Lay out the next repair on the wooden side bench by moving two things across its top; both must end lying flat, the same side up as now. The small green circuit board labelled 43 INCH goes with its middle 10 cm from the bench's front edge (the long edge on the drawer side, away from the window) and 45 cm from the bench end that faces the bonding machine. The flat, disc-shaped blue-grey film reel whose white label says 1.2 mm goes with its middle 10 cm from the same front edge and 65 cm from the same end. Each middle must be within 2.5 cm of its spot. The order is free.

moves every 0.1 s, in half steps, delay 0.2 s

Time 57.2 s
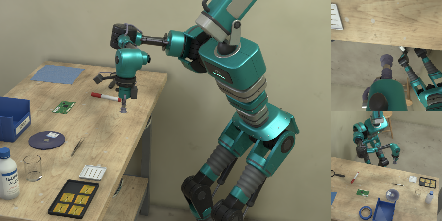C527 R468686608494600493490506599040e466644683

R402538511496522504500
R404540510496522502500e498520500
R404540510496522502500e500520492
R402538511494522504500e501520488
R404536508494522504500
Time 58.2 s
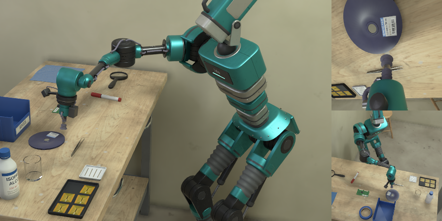C527 R417707615487599491529513595040e466658678

hold
hold
R500502498500500500460
R498516498
R498528498
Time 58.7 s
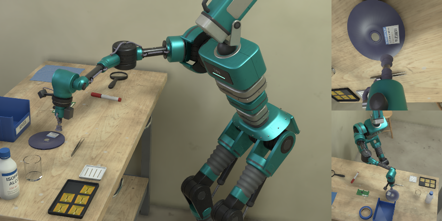C527 R414708615486599490532514594040e467659675

R498532498
R498530498
R498526498
R498520500
R498510500
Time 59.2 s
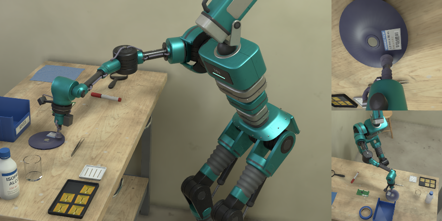C527 R413715614486599491532513594000e468663673

hold
hold
R502486502500500500500
R506466506
R523444519502500498500e480462551
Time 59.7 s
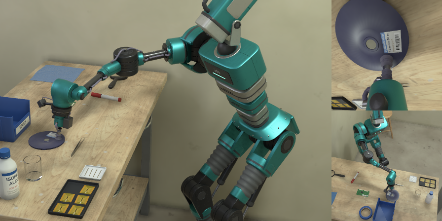C527 R413717614487599491532513594000e469664671

R542436534e476454577
R562456551504500496500
R577482564504500494500
R583496572504500494500
R585500572504500494500e501492598
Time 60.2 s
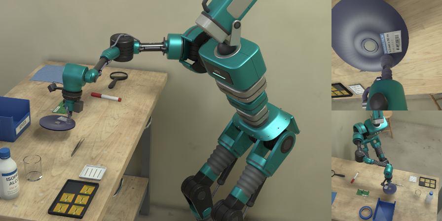C527 R424704623488599493532511594000e464656688

R585502570504500494500e506492588
R585502572504500494500e512494586
R583500572504500494500
R583500570504500494500
R585502570504500494500
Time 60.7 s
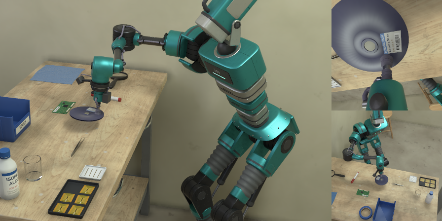C527 R447704642492600495532508594000e464654714

R583504570504500496500
R577518564504500496500
R567532555
R540542534502500496500
R515542513
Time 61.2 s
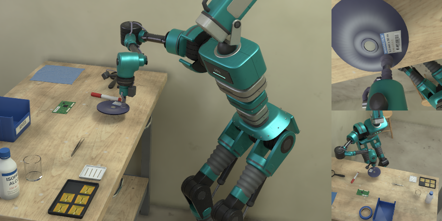C527 R469707661495600497532504595000e471656733

R504526502
hold
R500500500
hold
R500502500
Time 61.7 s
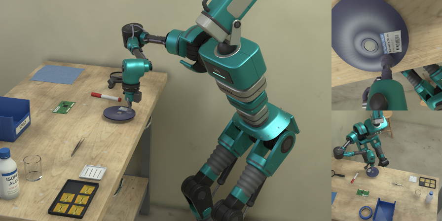C527 R473714664497600498532503595000e473660737

R500508500
R500516500e498498498
R500518500
R500514500
R500508500
hold
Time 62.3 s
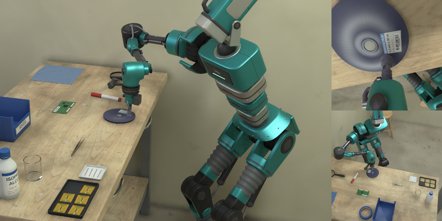C527 R473717664497600498532503595000e473660737

hold
R500504500500500500530
hold
hold
hold
hold
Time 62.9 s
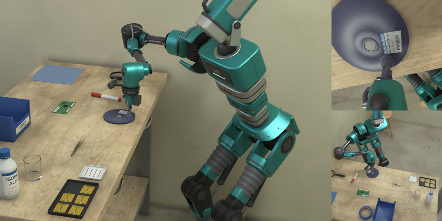C527 R473717664497600498532503595000e472660737

hold
R500492500
R502476502
R490456502
R468438505
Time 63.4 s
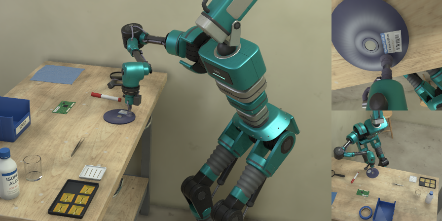C527 R473716664497600498532503595040e472660737

R442446511
R415474514502500498500
R399496515
R394504513
R394508513502500500500e489496480
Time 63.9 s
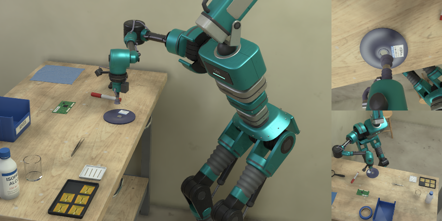C527 R458705666498600498532502595040e474656739

R393508515e485494471
R393508515500500500500
R395508515500500500500
R395508515502500500500
R397510515
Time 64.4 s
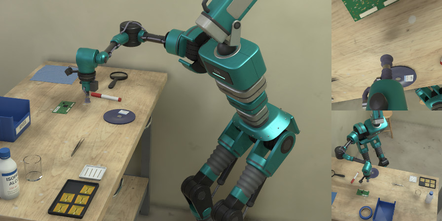C527 R429707671500600499532501595040e470656732

R410508512
R434506509
R460504504
hold
R496500500
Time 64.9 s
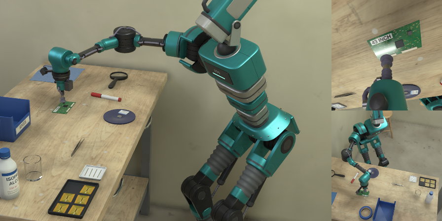C527 R406708674500600500532500595040e465657718

R500500500500500500500
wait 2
R500516500500500500460
R500532500
R500536500e498504494
R500530500e498502494
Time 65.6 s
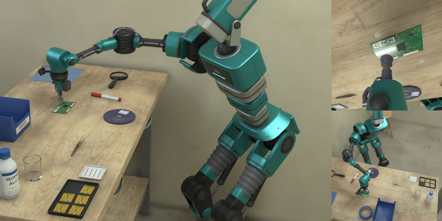C527 R405710674500600500532500595040e465658715

R500524500e498510496
R500522500
hold
hold
hold
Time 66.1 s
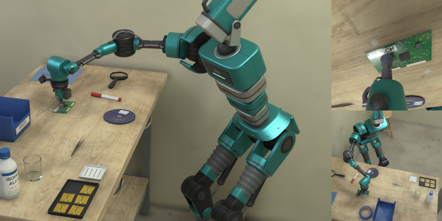C527 R405718674500600500532500595000e464661714

R500502500
R500494500
R500478500
R504454494
R513434479502500500500
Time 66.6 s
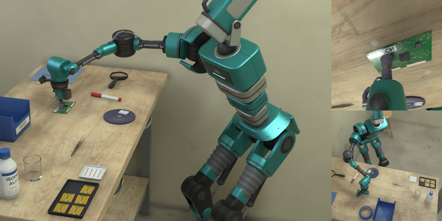C527 R405717674500600500532500595000e464661715

R528440459
R547466436
R558488421e497488484
R560498415e495492472
R560500415e494498466
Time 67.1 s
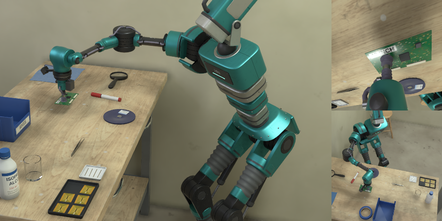C527 R411705665500600501532500595000e464656715

R560500415e496494462
R560500415
R560500415
R558500417
R560500415
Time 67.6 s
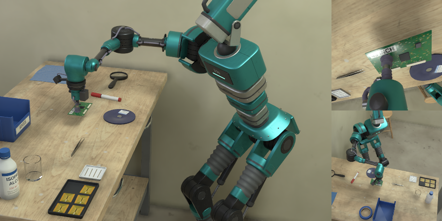C527 R428704641500600501532499595000e463654705

R560500415e505494436
R558500417
R556510421500500498500
R549532432
R534544450500500500500
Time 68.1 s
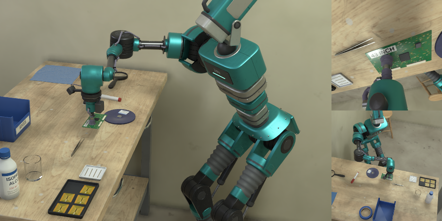C527 R444704618500600501532499595000e464654688

R517544477
R504532494
R498516502
hold
R500500500
